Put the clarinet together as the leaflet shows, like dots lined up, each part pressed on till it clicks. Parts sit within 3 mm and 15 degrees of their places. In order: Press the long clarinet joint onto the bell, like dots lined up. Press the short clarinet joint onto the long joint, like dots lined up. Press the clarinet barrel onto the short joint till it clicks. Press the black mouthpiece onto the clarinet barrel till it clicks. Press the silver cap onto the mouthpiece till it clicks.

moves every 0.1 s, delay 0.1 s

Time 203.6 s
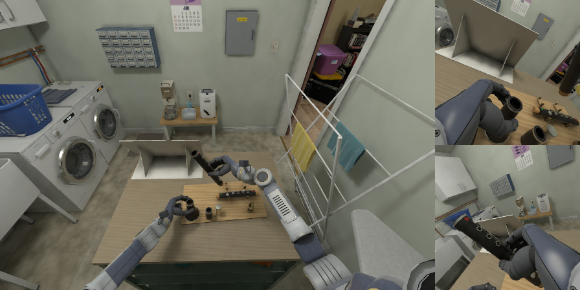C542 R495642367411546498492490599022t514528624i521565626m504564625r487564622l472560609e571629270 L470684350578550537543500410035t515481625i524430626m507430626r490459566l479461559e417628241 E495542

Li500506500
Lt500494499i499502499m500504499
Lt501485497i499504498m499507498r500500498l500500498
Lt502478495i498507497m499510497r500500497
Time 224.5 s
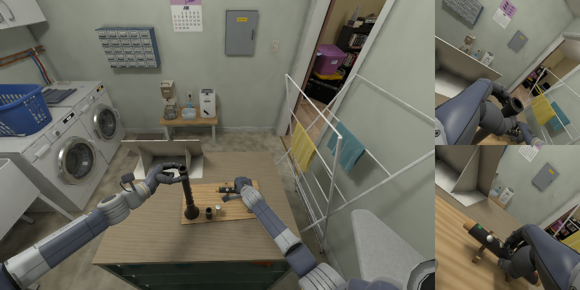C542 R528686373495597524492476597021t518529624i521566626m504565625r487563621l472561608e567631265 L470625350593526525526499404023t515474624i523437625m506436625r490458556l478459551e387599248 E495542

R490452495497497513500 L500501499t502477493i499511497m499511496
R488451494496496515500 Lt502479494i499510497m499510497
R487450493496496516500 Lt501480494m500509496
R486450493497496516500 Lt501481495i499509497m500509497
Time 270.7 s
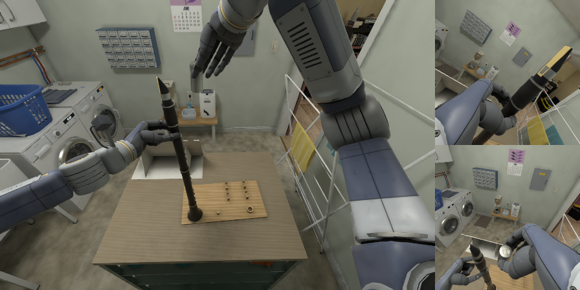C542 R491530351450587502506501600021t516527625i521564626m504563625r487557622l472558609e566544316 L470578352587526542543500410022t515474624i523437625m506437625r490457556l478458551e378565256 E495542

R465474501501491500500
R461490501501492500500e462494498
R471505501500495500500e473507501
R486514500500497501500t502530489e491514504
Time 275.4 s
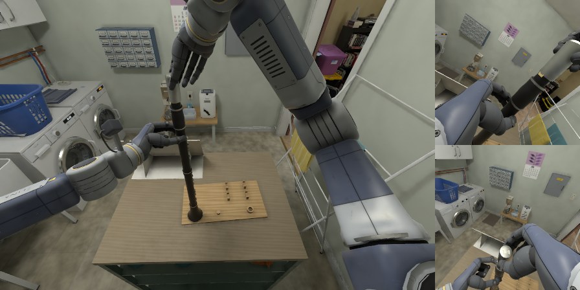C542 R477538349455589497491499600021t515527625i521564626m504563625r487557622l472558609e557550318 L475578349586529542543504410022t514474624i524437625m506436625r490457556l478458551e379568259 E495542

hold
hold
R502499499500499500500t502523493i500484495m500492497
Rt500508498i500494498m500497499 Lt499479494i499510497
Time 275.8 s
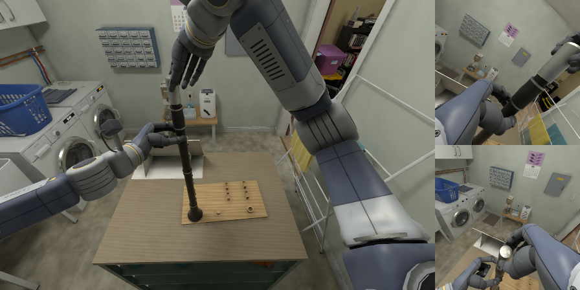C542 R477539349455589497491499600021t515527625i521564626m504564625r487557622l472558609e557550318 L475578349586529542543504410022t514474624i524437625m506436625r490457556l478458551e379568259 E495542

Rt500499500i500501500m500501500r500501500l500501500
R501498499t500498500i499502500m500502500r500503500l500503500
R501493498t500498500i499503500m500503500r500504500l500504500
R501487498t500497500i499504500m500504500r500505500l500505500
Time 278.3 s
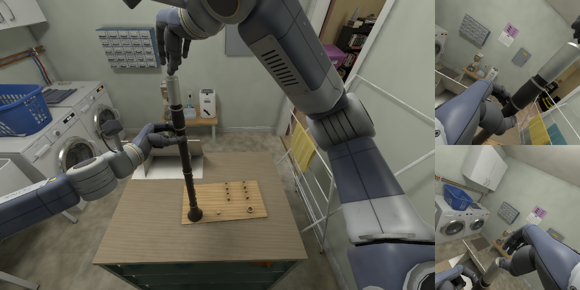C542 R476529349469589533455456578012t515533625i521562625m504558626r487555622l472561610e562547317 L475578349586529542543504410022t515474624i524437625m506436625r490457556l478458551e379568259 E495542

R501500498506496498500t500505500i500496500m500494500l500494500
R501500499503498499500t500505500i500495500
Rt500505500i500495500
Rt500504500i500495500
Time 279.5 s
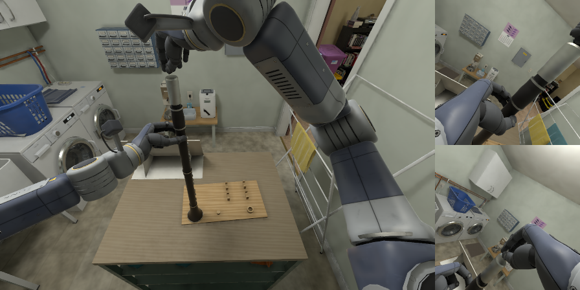C542 R476531348470586540449450570000t515547623i521554625m504550625r487551621l472553610e565551317 L475578349586529542543504410022t515474624i524437625m506436625r490457556l478458551e379568259 E495542

R501504498t500500499
R501506499i500498500
R501508500t501513494i499490497m501496498
R500509500t503526486i499482492m501492496
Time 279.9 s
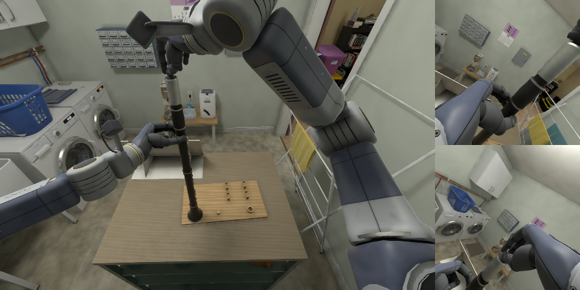C542 R476533348470586540448450569000t515547622i522556626m503550625r487551621l472553610e565551318 L475578349586529542543504410022t515474624i524437625m506436625r490457556l478458551e379568259 E495542

R499510501t503524488m501489496r500495500l500496500
R499512501t502516492i496488495m501491497
R499514501t501499502i496501501m502494499
R499516501t501491505i497504502m502496499
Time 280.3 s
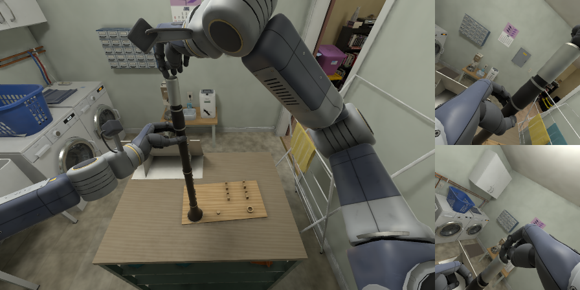C542 R476533349470586542449449569000t515564614i524544621m503548624r487548622l472550610e565553318 L475578349586529542543504410022t515474624i524437625m506436625r490457556l478458551e379568259 E495542

R499518501t501487507i499504501m501497500
R500499501499500500500t502486508i499502501m501496500 L501500501
R501497501498500499500
Rt501486507i500502500
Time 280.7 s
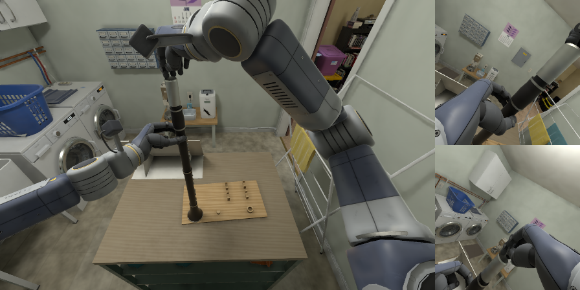C542 R476534349470586542449448569000t514563615i522548623m503549626r487546621l472549610e565553319 L475578349586529542543504410022t515474624i524437625m506436625r490457556l478458551e379568260 E495542

Rt501487506m500498498l500501500
R501500497t501488507l500500499
Rt500489506i501502499
R500497498t500482509i501506500m500500499l500499500
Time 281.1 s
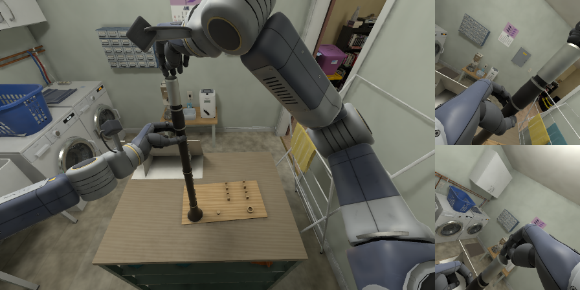C542 R475533349470586541449449569000t513562616i522548622m503549625r487546621l472550609e565552318 L475578348586529542543504410022t515474624i524437625m506437625r490457556l478458551e379568259 E495542

R500491499t499482508i501505500
R500486499t499482508i501506501
R501485498t498482507i502505502m500503500r500504500l500504500
R501488498
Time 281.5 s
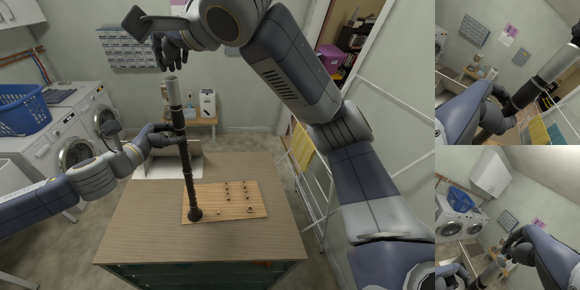C542 R475530349470586541449450569000t514561619i523550621m503549625r487546621l472549609e563550318 L475578349586529542543504410022t515474624i524437625m506436625r490457556l478458551e379568259 E495542

R501493498t498483506i502504502
Rt497484505
R502500499
hold
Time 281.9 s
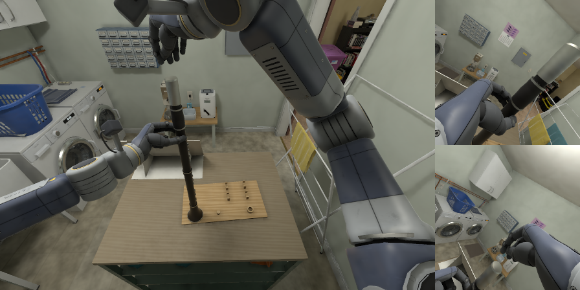C542 R475527349470586541448450569000t514560620i524551622m503550624r487550621l472553609e562548317 L475578349586529542543504410022t515474624i524437625m506436625r490457556l478458551e379568259 E495542

Ri501503502
Rt496485505i502503502
hold
Rt496485504i502504501
hold
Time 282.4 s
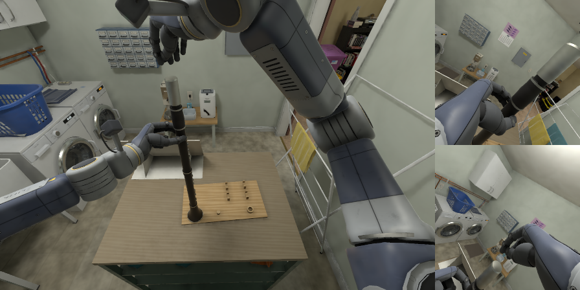C542 R475527349470586541449449569000t514557621i525552623m503549624r487550621l472553609e563548317 L475578349586529542543504410022t515474624i524437625m506436625r490457556l478458551e379568259 E495542

R501499499t495486504i502503501 Lt501481495i499509497m500509496
R503494501499499501500t495481506i501508503m499508502r500506501l499505501 Lt500491498i499504499m500504498
R505488504499497502500t495465507i502520504m498522504r499522502l497519503 L501500498500499500500t500501500i500499500m500499500
R509489512500494504500t495453504i501533501m498536502r499532501l499530501 Lt500502500i500498500m499498500
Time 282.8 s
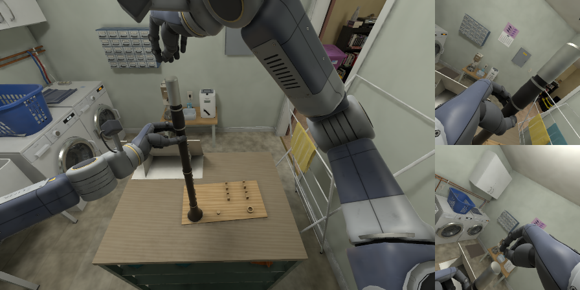C542 R475526349469586540448450569000t514549623i527558625m503552624r487554622l472556610e563548317 L475578349586529542543504410023t515475624i524437625m507436625r490457556l478458551e379568259 E495542

R514496521499490506500t499461500i499530499m500528500r501531499l501530498 Lt500503500i500497500m500497500
R518509527498488508500t501478498i498519498m502520498e519532500 Lt500503500i500497500m500497500
R519522527498487509500t502491498i497507499l502509497e520542498 Lt500508500i500489500m500490500r500501502l500501501
R518532524499487509500t502498499i497501500e514551496 L496497496t500516500i500482500m500483500r500502506l501502505
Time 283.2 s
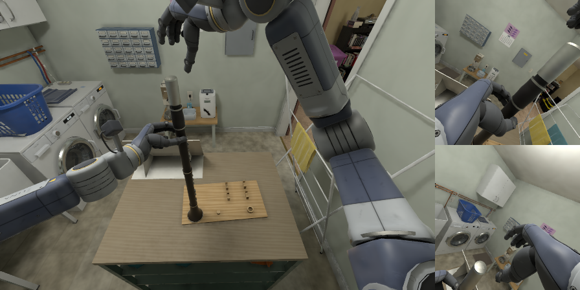C542 R480527359456584532443446562070t511504626i526590625m503587625r488588622l472589609e567555318 L475578348586529543544504410031t515478624i524433625m507432625r490457556l478458551e379568259 E495542

R515539520499488509500i497499500m501501500e509553493 L486494491t500517500i500480500m500481500r500501504l500501504
R512543516499489508500t502500500 L473491485500501500500t500511500m500487500r500503504l501502504
R510544514499490507500 L463489479r500502504l501502503
R508541513499491506500t501501500i499500500 L457490475l501501503
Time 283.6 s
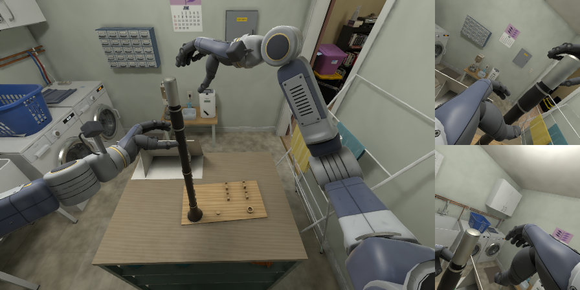C542 R486544367440577521440440552072t513503625i523590625m504590625r488589622l474588609e572578314 L466576344586529542543504410068t515495624i524412626m507412626r490460562l479461556e376564249 E495542

R508538511499492505500 L455492474
R507531509500493504500 L456495475r500500502l500500501
R506522507500495503500t501501499i499499500 L460498477r500499502l500500501
R504511504 L468499481l500500501
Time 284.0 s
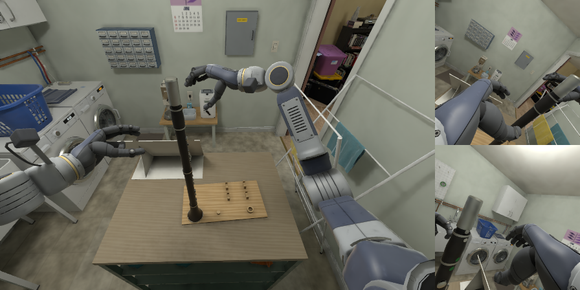C542 R488559372433573513439435546071t514504625i522590625m504590625r488589622l474588609e571592310 L447573334586529543543504410070t515496624i524411626m507411626r490461565l479461558e376549224 E495542

R502504501500499501500t501500500 L478500486
L488500492
hold
hold
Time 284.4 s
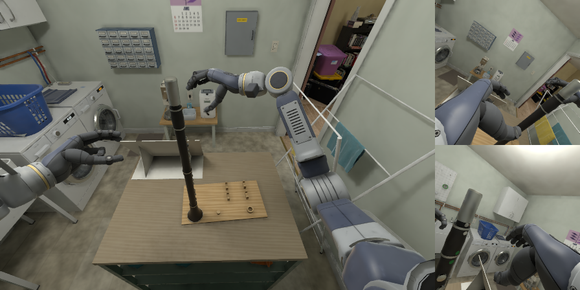C542 R489561373432572512439435545070t515504625i521589625m504590625r488589622l474588609e571594309 L438573329586529542543504410070t515496624i524411626m507411626r490460566l479461559e380542213 E495542

hold
hold
L501499498
L503499499t500495500i500504500m500505500
R501499498 L509500502
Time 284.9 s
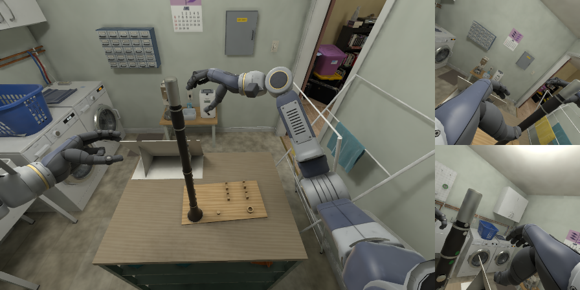C542 R489561373432572512439435545070t515504625i521589625m504590625r488589622l474588609e571594309 L438573329586529542543504410070t515496624i524411626m507411626r490460566l479461559e380541213 E495542

L518501507i500504500
L526501512500500499500t500494500i500502500m500503499r500500499
L532501515t500499500m500500499r499500500
L537502517499500499500t500501500m500499500r499500500e491526544
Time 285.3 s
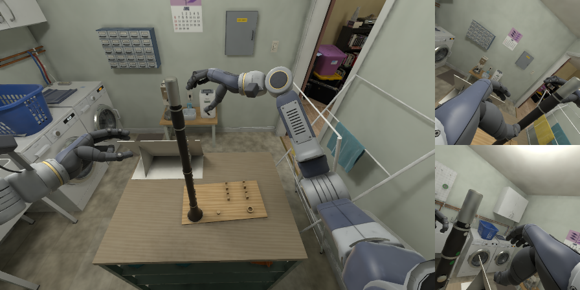C542 R488561373432572512439435545070t515504625i521589625m504590625r488589622l474588609e571594309 L444574333586528542543503410059t515490624i524415626m507416625r490460566l479461559e378547219 E495542

L538502518499500498500r500500501e494524548
L535502516e498524546
L529501513500500499500e501521539
L521500509e502514528
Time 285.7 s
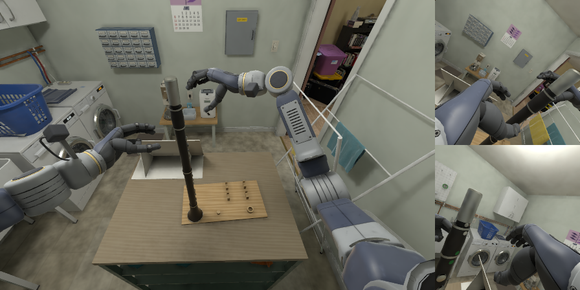C542 R488561373432572512439435545070t515504625i521589625m504590625r488589622l474588609e571594309 L460574340587527542543501410060t515491624i524416626m507415625r490460566l479461559e375557238 E495542

L514500505e503508521
Re502497501 L507500501500500500500e502505511
hold
hold
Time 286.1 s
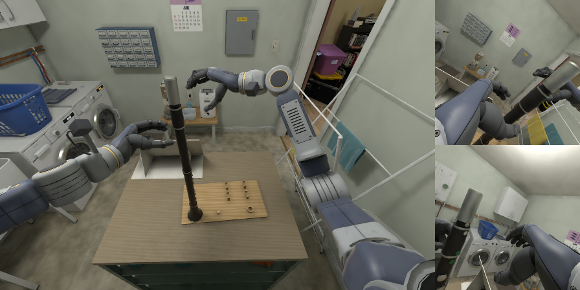C542 R488561373432572512439435545070t515504625i521589625m504590625r488589622l474588609e571593309 L466574343587526541543501410060t515491624i524416626m507415625r490460566l479461559e375561246 E495542

hold
L506501501t500495500i500505500m500505500
L511503504499500499500
L515504507t500495500i500505500m500505500
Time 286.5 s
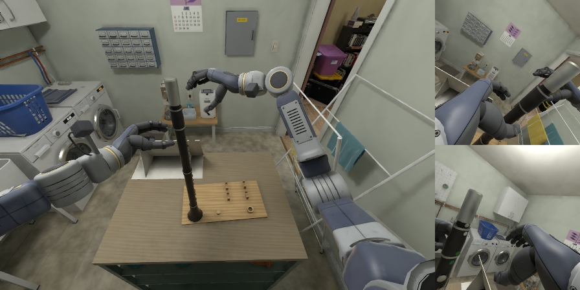C542 R488561373432572512439435545070t515504625i521589625m504590625r488589622l474588609e571594309 L467575344587526541543501410058t515490624i524417626m507416625r490460566l479461559e376563247 E495542

L517504507t500496500i500505500m500505500
L516504505t500496500i500505500m500505500
L512502503t500496500i500505500m500505500
L506500501t500496500i500506500m500505500
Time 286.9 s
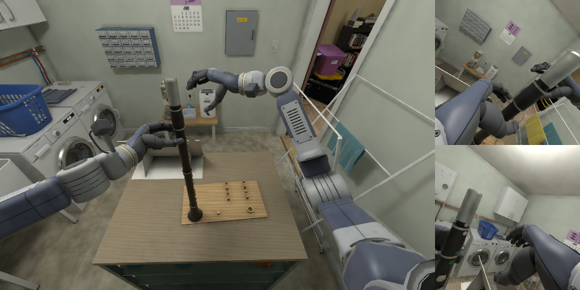C542 R488561373432572512439435545070t515504625i521589625m504590625r488589622l474588609e571594309 L473577347588526541543500409045t515484624i524424626m506423625r490460566l479461559e378568255 E495542

L502500499t500496500i500506500m500505500
Lt500496500i500506500m500505500
Lt500496500i500506500m500505500
Lt499496500i500506500m500505500
